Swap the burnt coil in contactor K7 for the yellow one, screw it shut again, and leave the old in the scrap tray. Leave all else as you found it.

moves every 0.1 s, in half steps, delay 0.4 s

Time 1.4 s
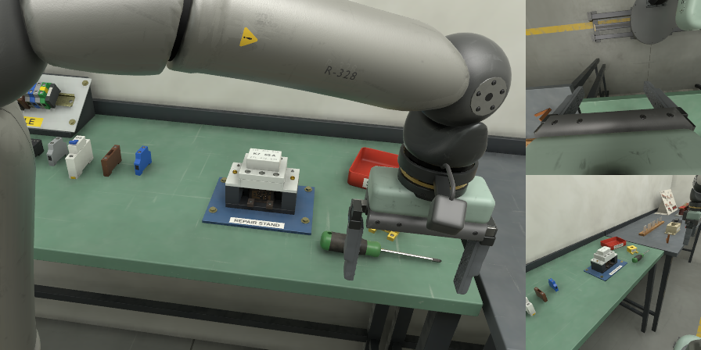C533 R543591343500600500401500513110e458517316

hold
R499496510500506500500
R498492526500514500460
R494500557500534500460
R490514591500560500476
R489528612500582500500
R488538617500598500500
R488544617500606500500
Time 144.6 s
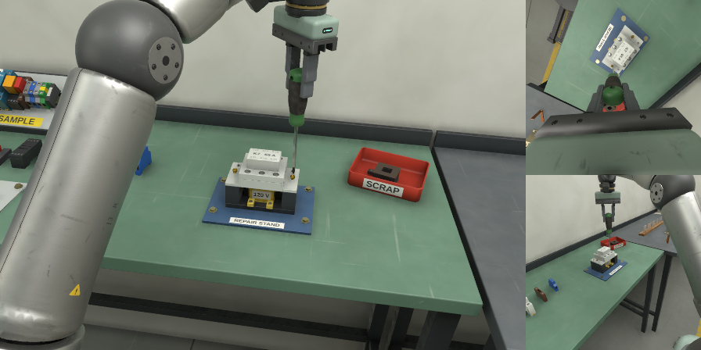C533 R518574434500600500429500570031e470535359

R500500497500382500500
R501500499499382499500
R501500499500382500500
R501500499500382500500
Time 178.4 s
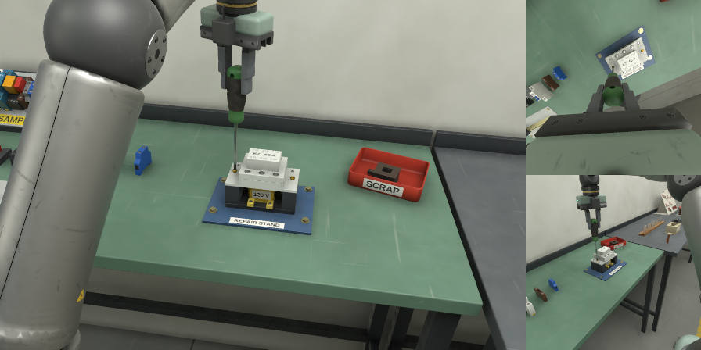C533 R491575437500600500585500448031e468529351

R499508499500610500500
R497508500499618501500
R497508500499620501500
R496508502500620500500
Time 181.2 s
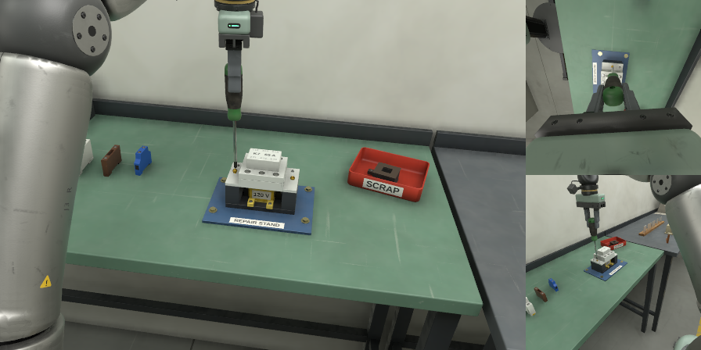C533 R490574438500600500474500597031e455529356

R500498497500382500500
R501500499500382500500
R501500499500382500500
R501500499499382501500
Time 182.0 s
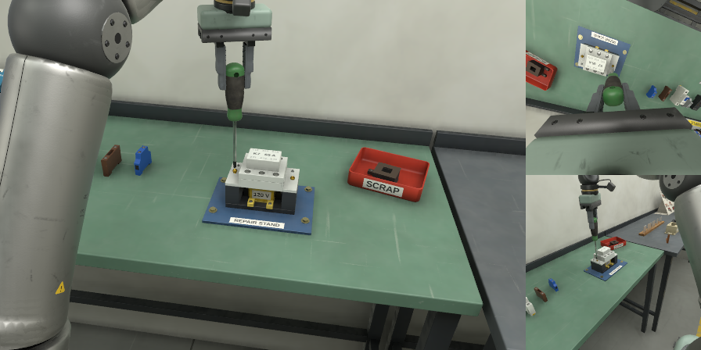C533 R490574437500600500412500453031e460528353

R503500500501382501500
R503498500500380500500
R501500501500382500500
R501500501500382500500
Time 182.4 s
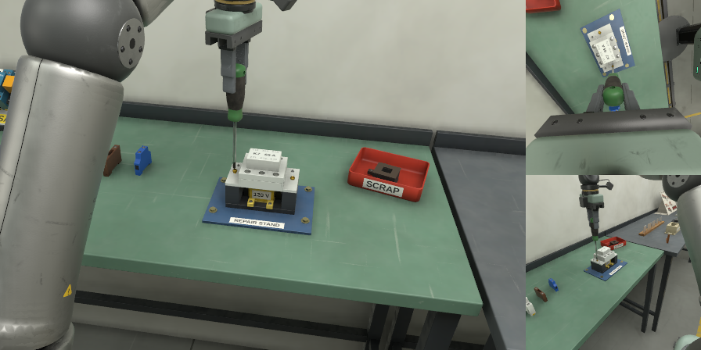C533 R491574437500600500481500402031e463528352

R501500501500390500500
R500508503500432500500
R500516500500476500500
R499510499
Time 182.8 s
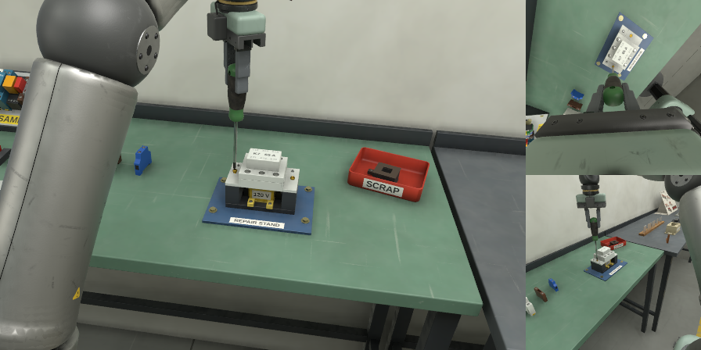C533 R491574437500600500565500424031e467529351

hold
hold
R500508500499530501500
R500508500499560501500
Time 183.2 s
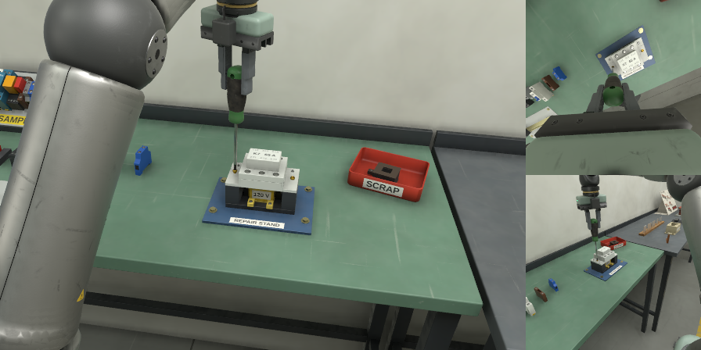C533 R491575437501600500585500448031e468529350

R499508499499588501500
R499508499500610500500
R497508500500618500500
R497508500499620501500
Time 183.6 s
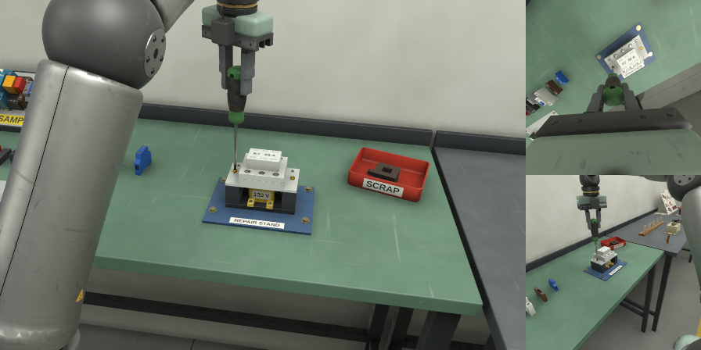C533 R491575437500600500572500431031e467529351

R497508500499620501500
R496508502500620500500
R496508502500622500500
R497508503501622501500
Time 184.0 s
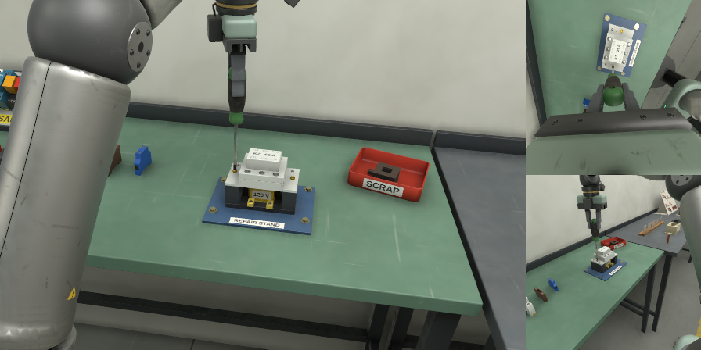C533 R491575437500600500496500400031e464528351

R497508503501620501500
R497508506501620501500
R499508504501622501500
R499508504501622501500
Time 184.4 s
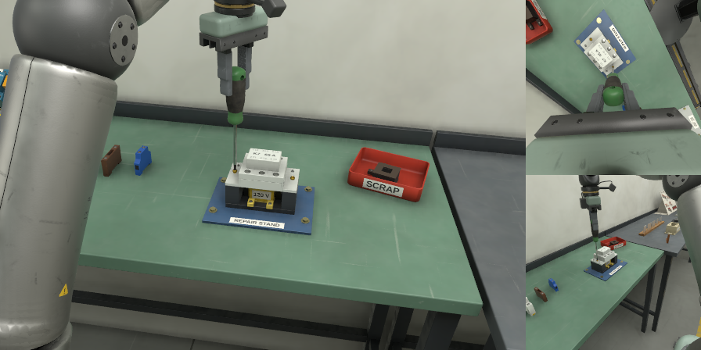C533 R491575437500600500419500441031e460528352

R500508506500620500500
R500508506500620500500
R502508504501620499500
R502508504501620499500
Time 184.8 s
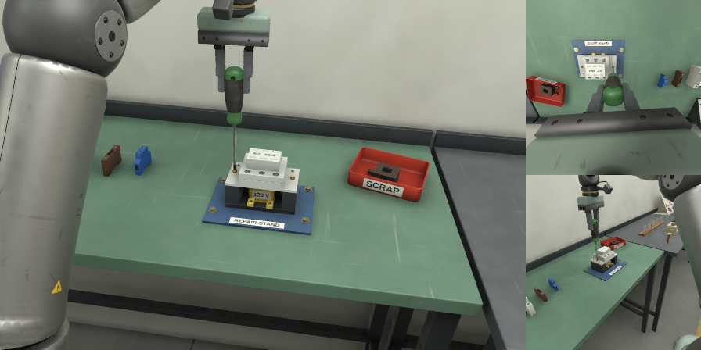C533 R490575437500600500404500526031e458528354

R502508504500620500500
R503508503501620499500
R503508503501622499500
R503506503500610500500
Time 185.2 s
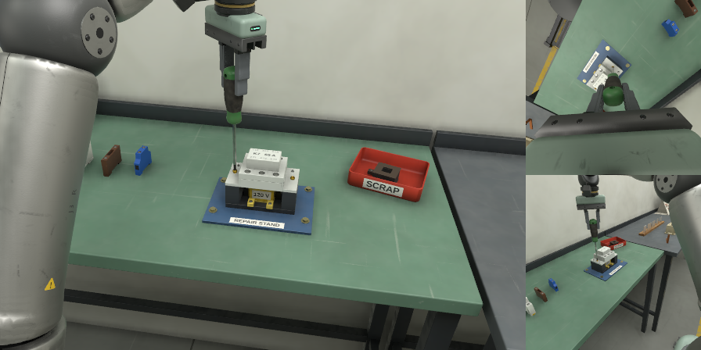C533 R490575438500600499460500592031e455529356

R501500501500544500500
R499492501501470499500
R499490501501420499500
R500494500500394500500
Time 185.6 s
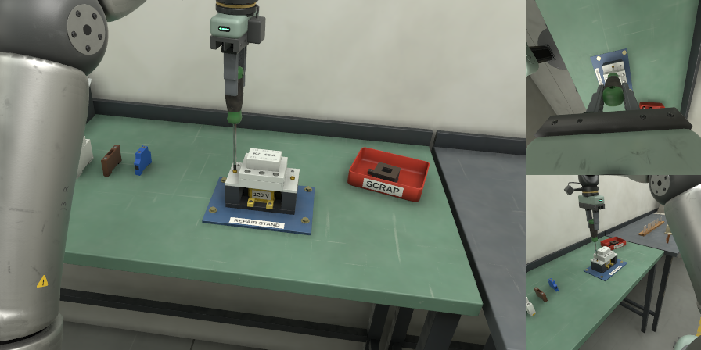C533 R491575438499600500544501590031e453529357

R499498499500384500500
R497500497500382500500
R497500497500382500500
R499500499500382500500
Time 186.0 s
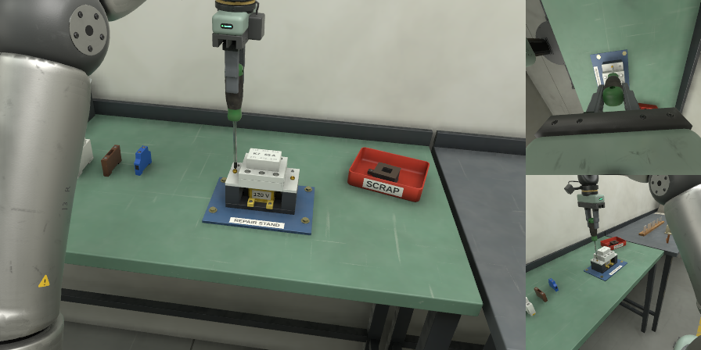C533 R491574438500600500496500600031e454529356

R501500499500382500500
R500500497500382500500
R500500497499382501500
R501498499500382500500
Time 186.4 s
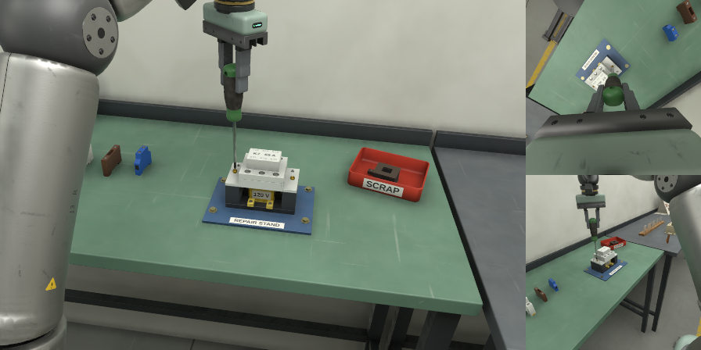C533 R490574438500600500419500559031e457528354

R503500500500382500500
R501500499500382500500
R501500499500382500500
R501500499500382500500
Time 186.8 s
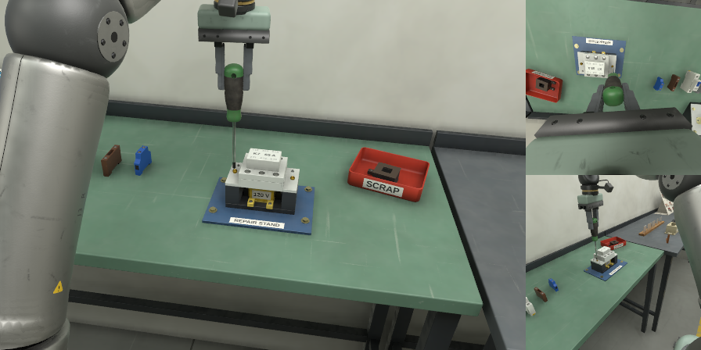C533 R490574437500600500403500474031e460528353

R503500500500382500500
R503500500500382500500
R501498501500382500500
R501498501500382500500
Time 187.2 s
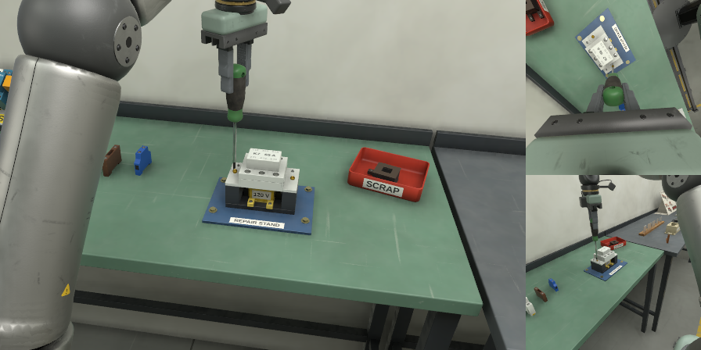C533 R491574437500600500460500408031e462528352

R501500501501382501500
R501502501501390501500
R500508500500432500500
R499514501500476500500
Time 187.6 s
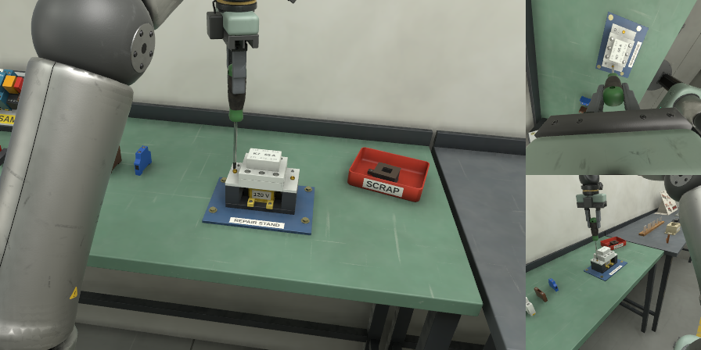C533 R491574437500600500547499412031e466529351

R500510500
hold
hold
hold
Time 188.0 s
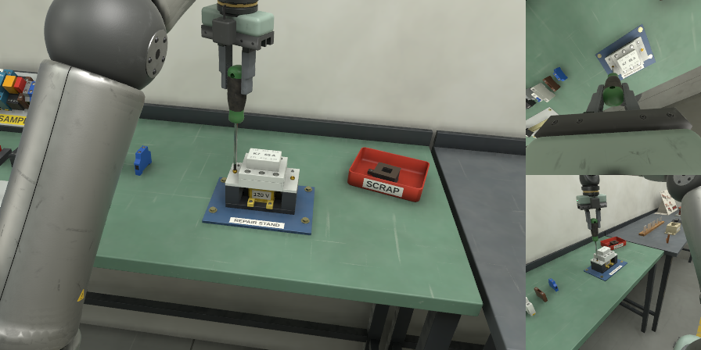C533 R491575437500600500585500447031e468529351

R500508500499528501500
R500508500499560501500
R499508499500590500500
R497508500500610500500
R497508500499618501500
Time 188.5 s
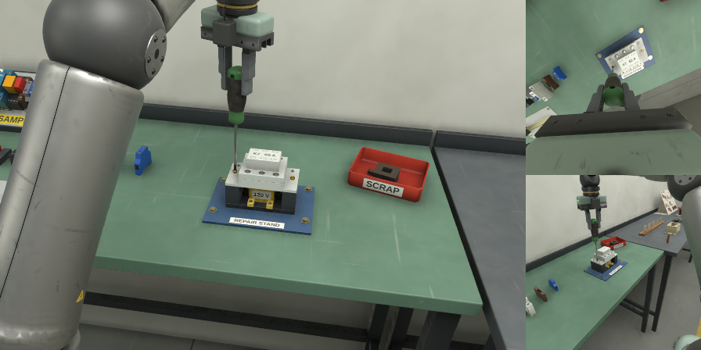C533 R491575437500600500584500446031e467529351

R497508500499620501500
R496508502500622500500
R496508502500620500500
R497508503499620501500
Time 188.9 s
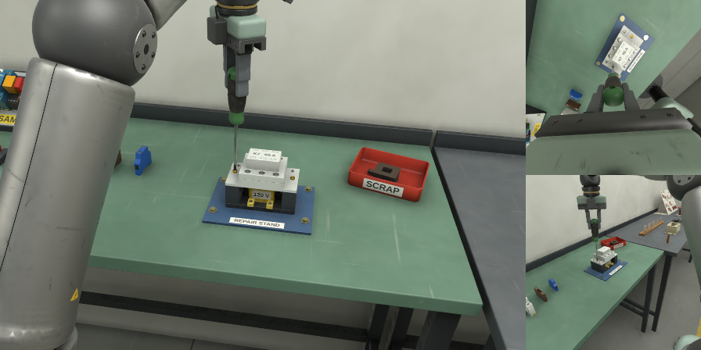C533 R491575437500600500529500404031e465528351

R497508503501622501500
R497508503501622501500
R497508503501620501500
R499508504500620500500
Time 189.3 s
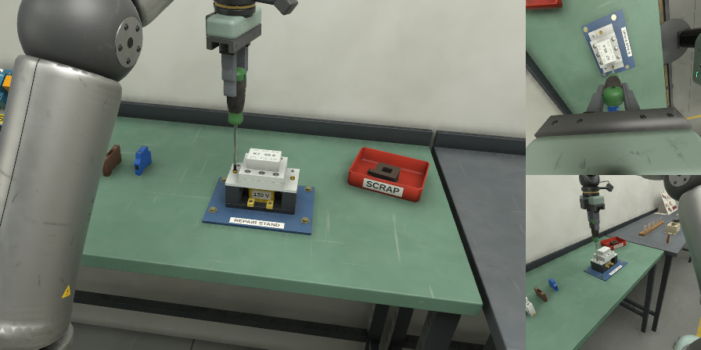C533 R491575437501600500444500417031e461528352

R499508504500620500500
R500508506500620500500
R502508504501620501500
R502508504500622500500
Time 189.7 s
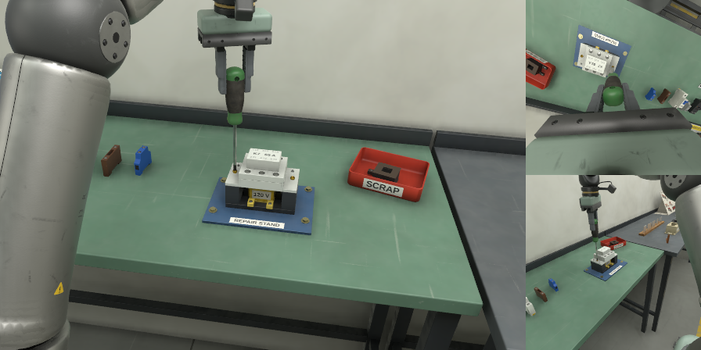C533 R490575437500600500400500493031e458528353

R502508504501622499500
R502508504501622499500
R503508503501620499500
R503508503500620500500
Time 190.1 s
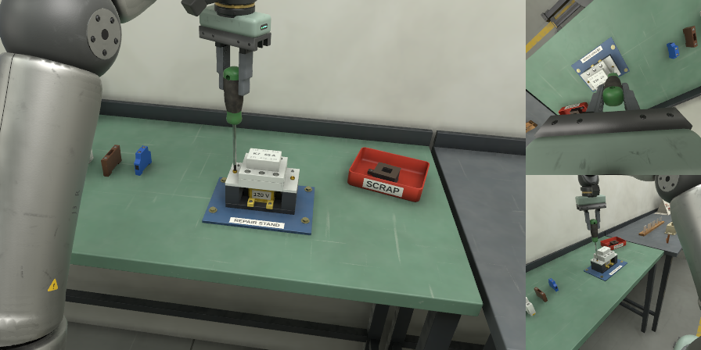C533 R490575437500600500432500573031e456528355

R501506501500608500500
R501500501500544500500
R499492501500470500500
R499490501500418500500
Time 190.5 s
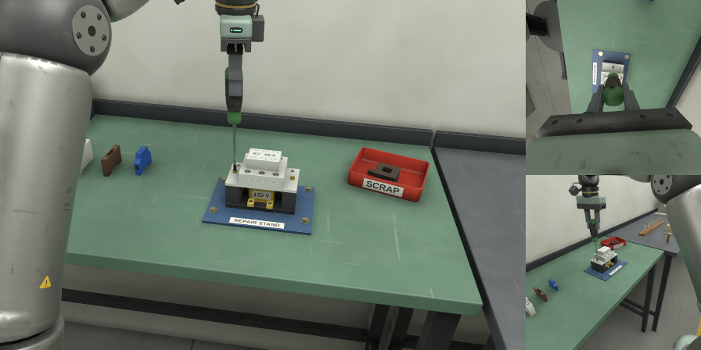C533 R491575438500600500515500599031e453529357

R499494499501394499500
R499500499500384500500
R497500497500382500500
R499500499500382500500
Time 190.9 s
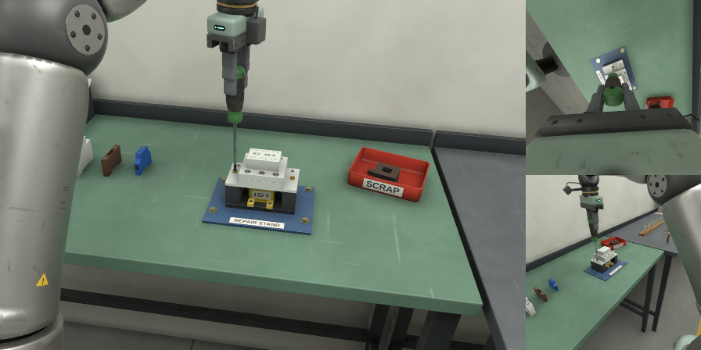C533 R491575438500600500527501596031e453529357

R499498499500382500500
R499500499499384501500
R500500497500382500500
R501500499500382500500
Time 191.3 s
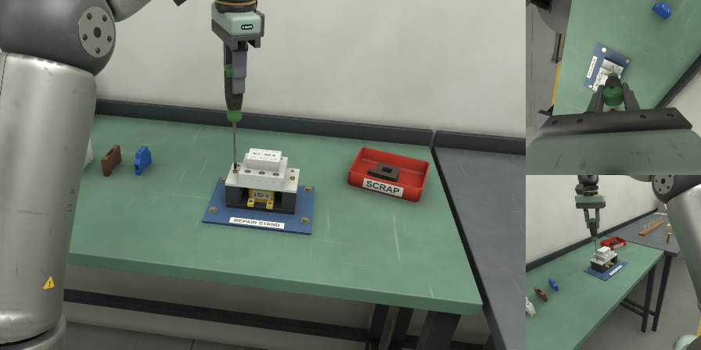C533 R490574438500600500443500582031e456528355

R501498499500382500500
R501500499500382500500
R501500496500382500500
R501500499500382500500
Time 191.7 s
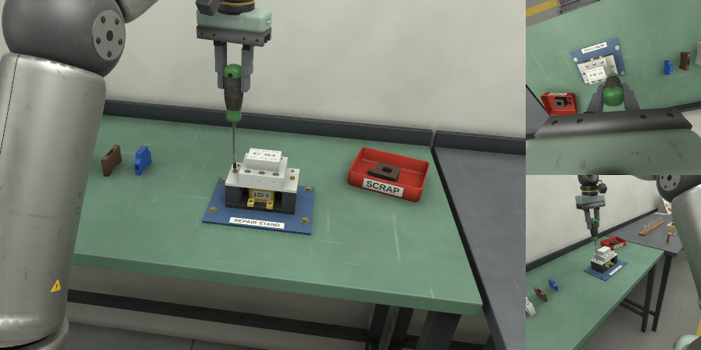C533 R490574437500600500400500507031e459528353

R503500500500382500500
R503500500500382500500
R501500501500382500500
R501498501500380500500
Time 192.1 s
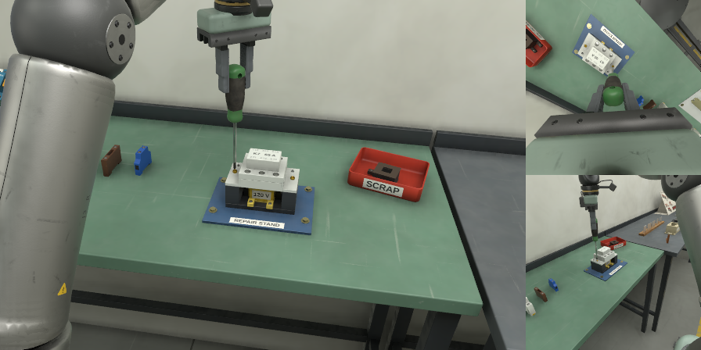C533 R490574437500600500432500427031e461528352

R501498501500380500500
R501500501500382500500
R501502501500390500500
R501508501500432500500
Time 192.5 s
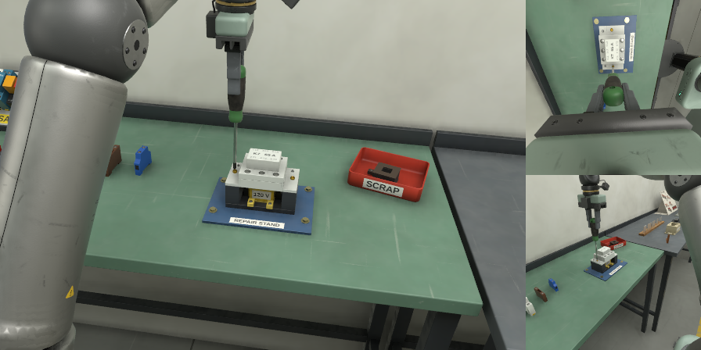C533 R491574437500600500515500401031e465528351

R500514500500476500500
R500510500
hold
hold
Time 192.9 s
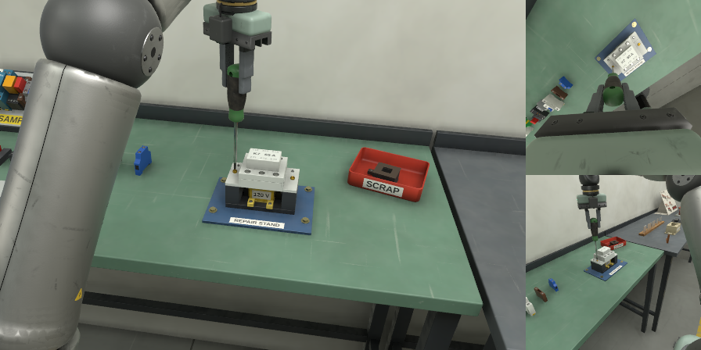C533 R491575437500600500583500444031e467529351

R500508500499530501500
R500508500499560501500
R499508499500588500500
R496508499500610500500
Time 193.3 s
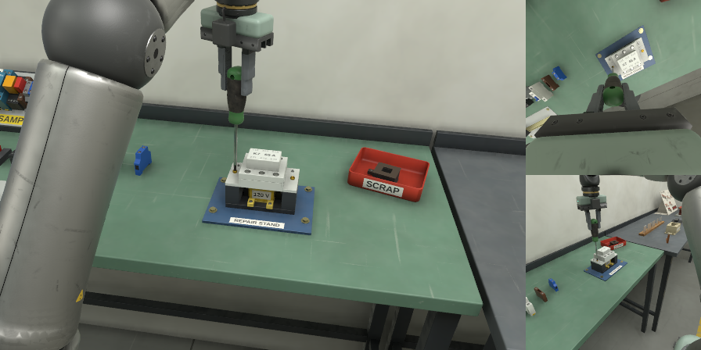C533 R491576437500600500585500448031e468529350

R497508500499620501500
R497508500499620501500
R497508500500620500500
R496508502500620500500
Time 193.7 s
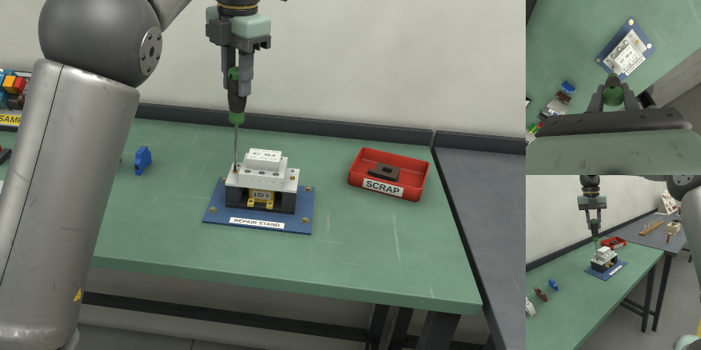C533 R491576437500600500549500413031e465528351

R497508503500620503500
R497508503501620501500
R497508503500620500500
R497508506500622500500
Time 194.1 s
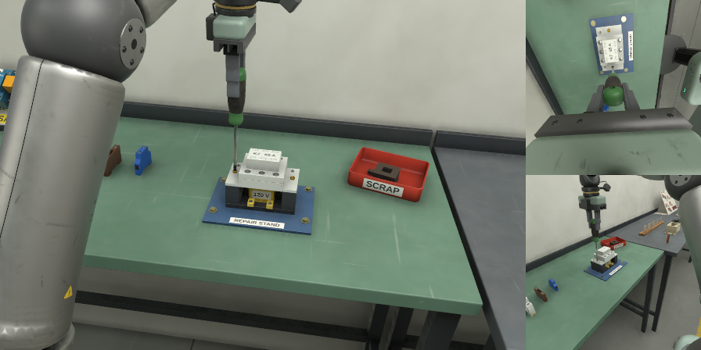C533 R491576437501600500463500407031e462528352

R499508504501622501500
R499508504501622501500
R499508504500620500500
R499508504500620500500
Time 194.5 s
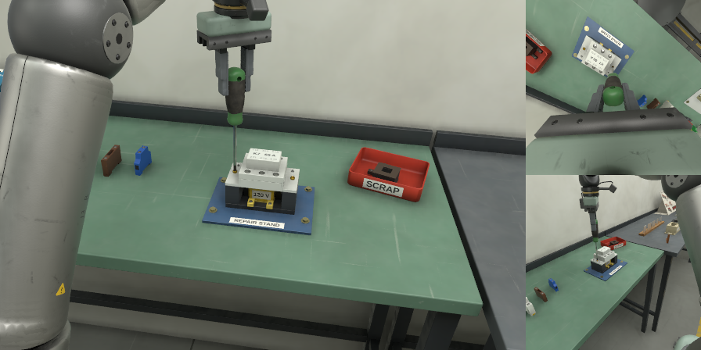C533 R490576437500600499404500470031e459528353

R500508503501622499500
R502508504501620499500
R503508503500620500500
R503508503500622500500
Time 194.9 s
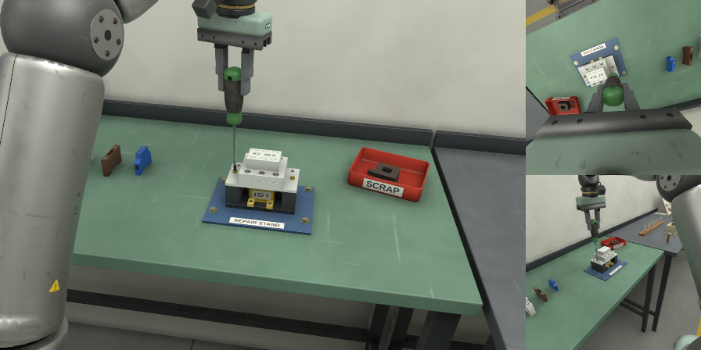C533 R490576437500600499417500556031e456528355

R503508503501620499500
R501506501499608499500
R501500501500544500500
R500492500500470500500
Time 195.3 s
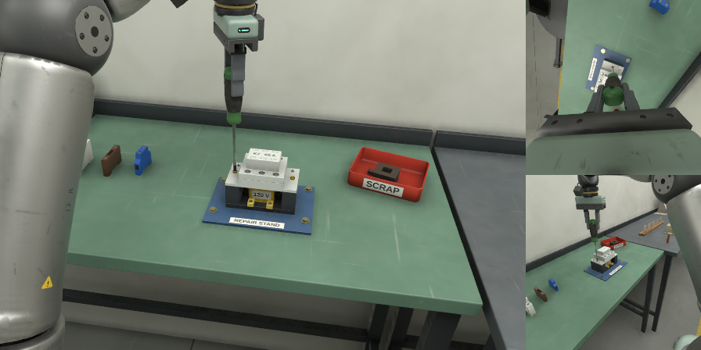C533 R491576438499600500493500600031e454529356

R499490499501420499500
R497494500500394500500
R499498499500384500500
R499500499500382500500
